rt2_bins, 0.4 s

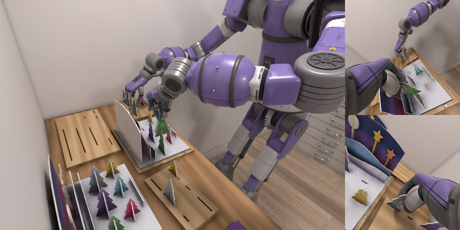R 517 -283 872, 8 2 -100, 98 16 9, 13, tips 15 33 125, 23 61 125, 6 61 125, -10 40 66. L 492 16 973, -3 -8 -100, -20 98 -7, 0, tips 14 -39 124, 23 -52 125, 6 -53 124, -10 -43 55. Base. Camera 697 573 1337, -35 -78 -52, -92 39 3

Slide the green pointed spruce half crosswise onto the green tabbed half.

0 128 128 127 128 128 128 221 128 128 128 128 128 128 128 128 128 128 128 128 128 128 86 129 129 128 255 128 128 128 128 128 128 128 128 128 128 128 128 128 128 128
